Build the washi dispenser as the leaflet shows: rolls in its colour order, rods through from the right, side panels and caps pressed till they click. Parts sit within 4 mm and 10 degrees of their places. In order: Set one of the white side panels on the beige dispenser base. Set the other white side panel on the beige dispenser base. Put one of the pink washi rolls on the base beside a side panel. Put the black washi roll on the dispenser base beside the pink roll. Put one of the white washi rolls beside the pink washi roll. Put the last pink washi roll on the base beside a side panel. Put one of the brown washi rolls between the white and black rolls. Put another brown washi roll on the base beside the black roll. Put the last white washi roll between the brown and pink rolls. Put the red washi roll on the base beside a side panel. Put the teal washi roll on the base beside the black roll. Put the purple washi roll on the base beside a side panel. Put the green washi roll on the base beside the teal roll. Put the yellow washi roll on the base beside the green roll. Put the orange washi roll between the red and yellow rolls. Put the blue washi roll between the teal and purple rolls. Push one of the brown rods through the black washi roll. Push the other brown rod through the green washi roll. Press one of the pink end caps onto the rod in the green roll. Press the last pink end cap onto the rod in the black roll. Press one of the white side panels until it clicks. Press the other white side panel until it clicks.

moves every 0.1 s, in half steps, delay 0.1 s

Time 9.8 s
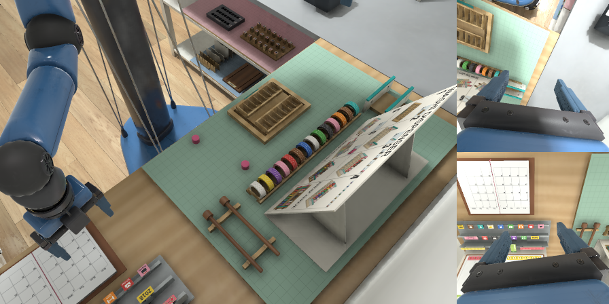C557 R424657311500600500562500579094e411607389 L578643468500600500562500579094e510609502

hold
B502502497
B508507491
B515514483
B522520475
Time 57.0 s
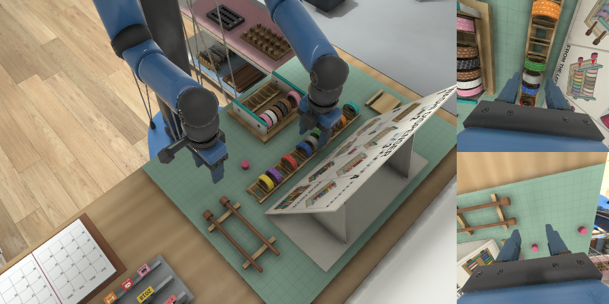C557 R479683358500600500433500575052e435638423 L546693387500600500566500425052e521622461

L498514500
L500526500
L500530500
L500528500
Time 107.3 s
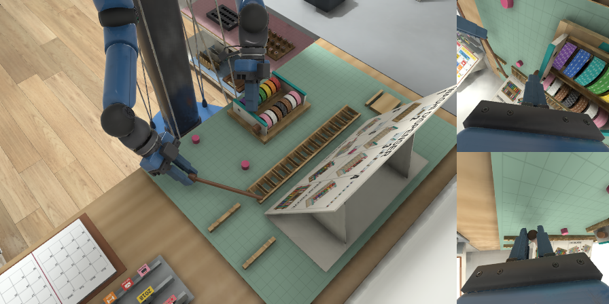C557 R466695361561577480531500595021e422640452 L506685405495574433562555556000e503640524

R487500535500464500500
R486500533502464500500
R486500531502464500500
R488500529500464500500
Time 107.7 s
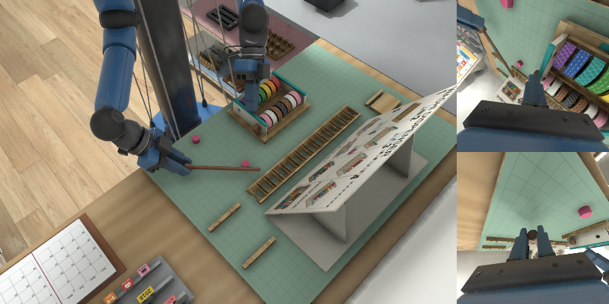C557 R463695368564577497504500600021e423640449 L507685405495574433562555556000e503640524

R490500525500466500500
R492500521500466500500
R493500517500464500500
R493498513500464500500
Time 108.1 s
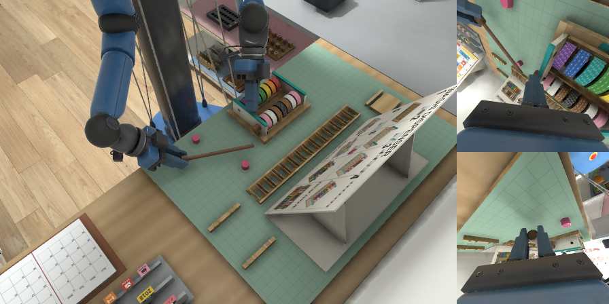C557 R461695375562577516474500597021e423640443 L507685405495574433562555556000e503640524

R493500513502464500500
R495500512502464500500
R495498510500464500500
R495500510500468500500
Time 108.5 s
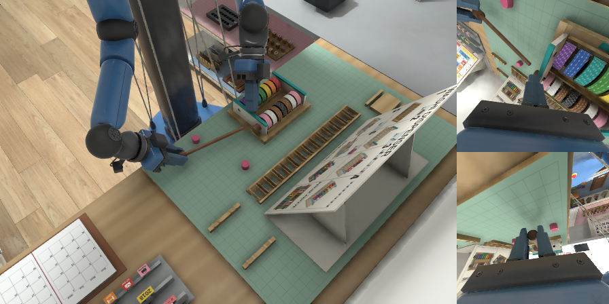C557 R460695377556576532452500587021e423640438 L506685405495574433562555556000e503640524

R497500510500474500500
R505502516500482500500
R515502519500490500500
R517502519
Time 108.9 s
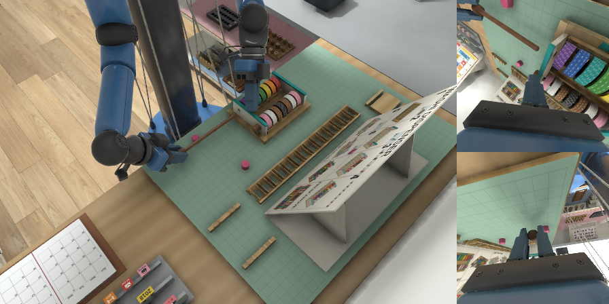C557 R459696380549576542435500576021e424640434 L507685405495574433562555556000e503640524

R511502511
R504500506500500500500
hold
hold
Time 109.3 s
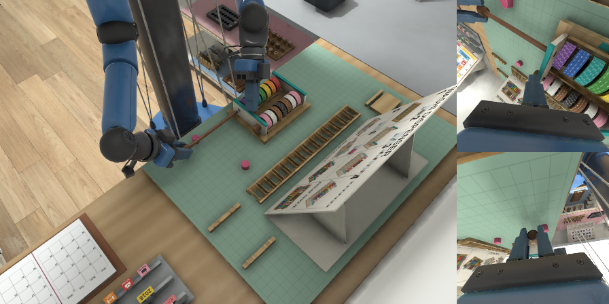C557 R462696382548577543434500575021e424640436 L507685405495574433562555556000e503640524

hold
hold
hold
R500500502
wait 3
L500504500
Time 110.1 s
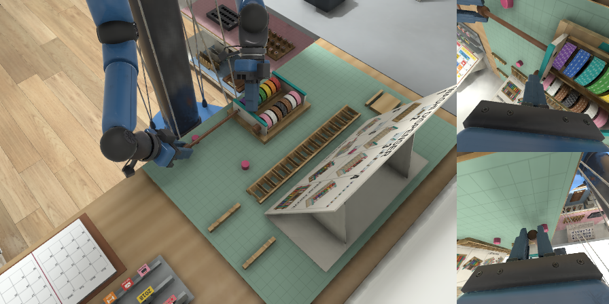C557 R462696383548576543434500575021e424640436 L507685405495574433562555556000e503640524

R502500502 L500510502
R504500504 L500510500
R504500506 L500506500
R506500506
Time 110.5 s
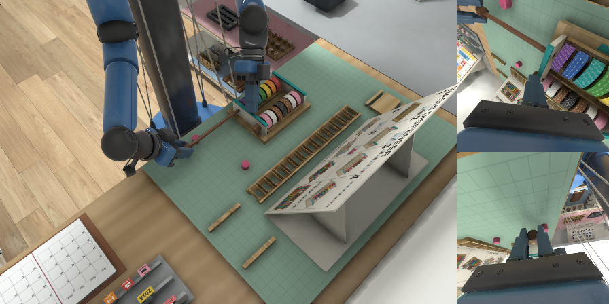C557 R463696383548576543434500575021e424640437 L506686405495574433562555556000e503640524

R508500505
R513500509
R515500513500500500500
R511498509
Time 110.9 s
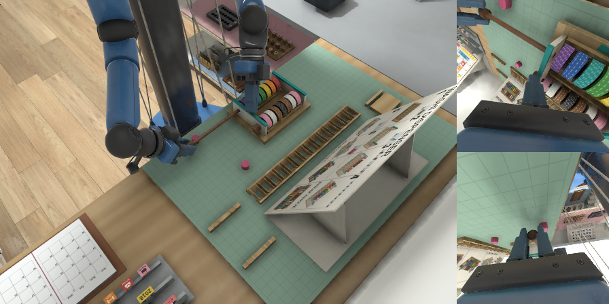C557 R465696385548577543434500575021e424640438 L506686405495574433562555556000e503640524

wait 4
R500500498
hold
R500500498
hold
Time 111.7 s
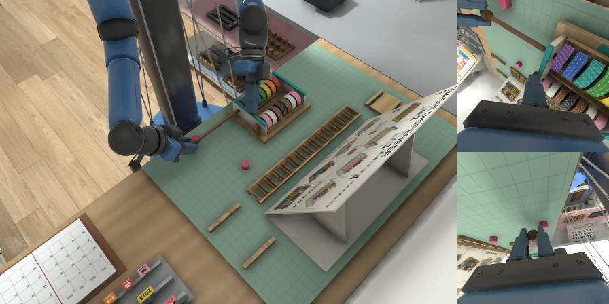C557 R465696386548577543434500575021e424640439 L506686405495574433562555556000e503640524

hold
R523500518
R547500541
R558500552
R562500553
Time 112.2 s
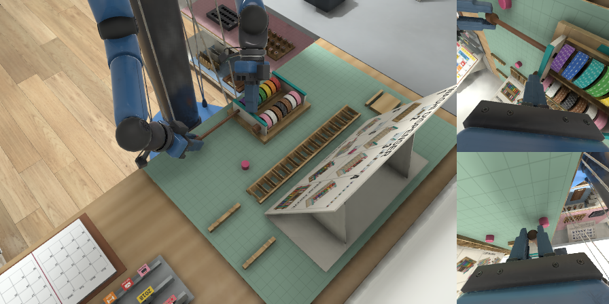C557 R470696390547577543434499575021e423640442 L506686405495574433562555556000e503640524

R564500555
R562500555502500498500
R560498552
R552500544 L502502498
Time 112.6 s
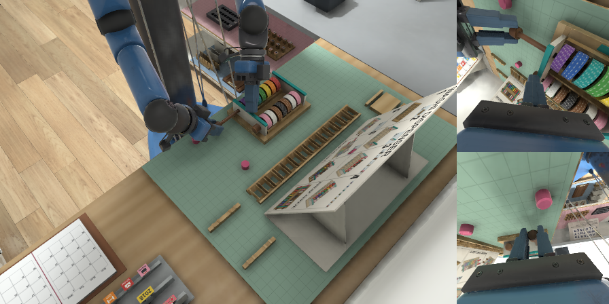C557 R484696402547577543433499575021e420640448 L506686405495574433562555556000e503640524

R532500526 L504488502
L511474507
L526478524
L545490541
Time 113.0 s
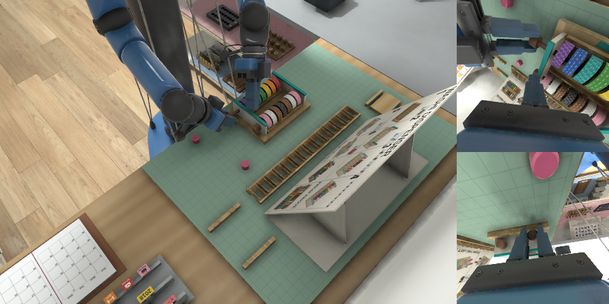C557 R491696408548576543434499575021e419640449 L507684406495574433562555556000e502640525

L562496555
L575498564
L580500570
L577502568
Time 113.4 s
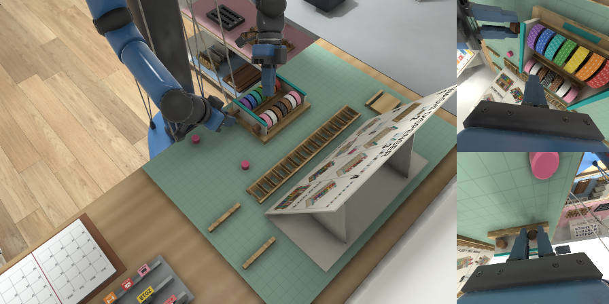C557 R491696408548576543434499575021e419640449 L520682418495574433562555556000e497638533

L564504555
L547508541
R504500504 L528520524
R507500508 L513528511
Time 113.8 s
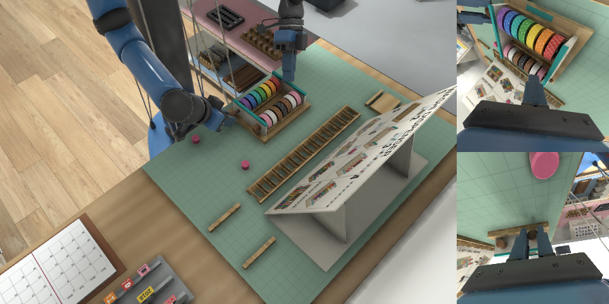C557 R491696408548576543434499575021e419640449 L534683430495574432562555555000e489637533

R509498507 L504518502
R509498507 L502506500
R511500509
R513500509
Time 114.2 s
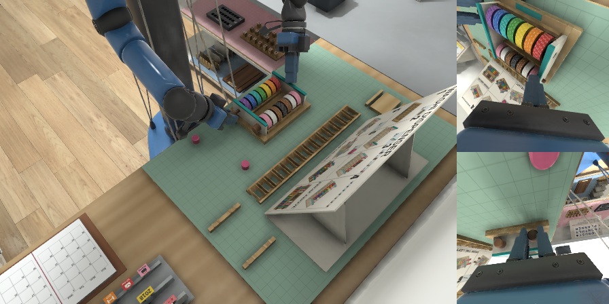C557 R493696410548576543434500575021e418640449 L536686431495574432563555555000e488637533

R513500509
R513500509
R509500507
hold
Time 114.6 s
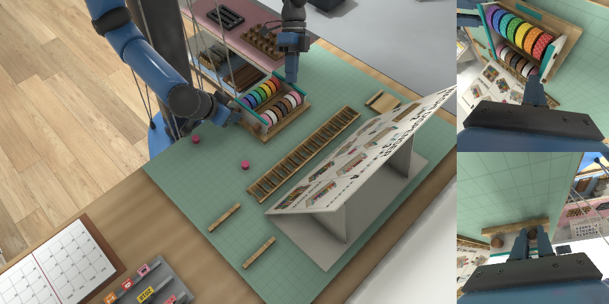C557 R495696412548576543434500575021e418640449 L536686431495574432562555555000e488637533

hold
hold
R500500500500500500515
hold
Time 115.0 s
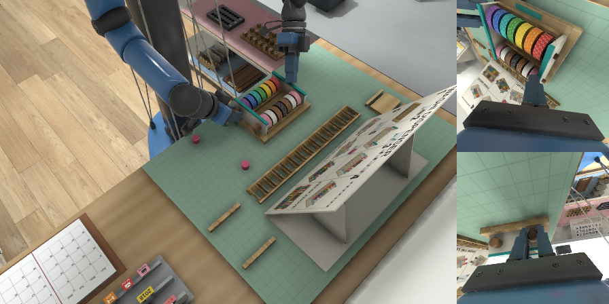C557 R496696412548576543434500575021e418640449 L536686431495574432562555555000e488637533

hold
hold
hold
hold
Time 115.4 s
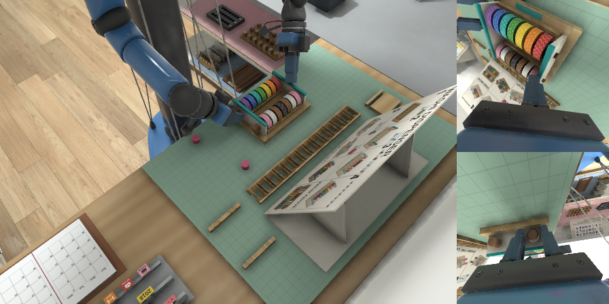C557 R496696413548576543434500575036e418640449 L536686431495574432562555555000e488637533

R493492490 L502494500
R480480473 L500474500
R470476454500500500464 L495464488502502496540
R467484434 L484476473503506492500
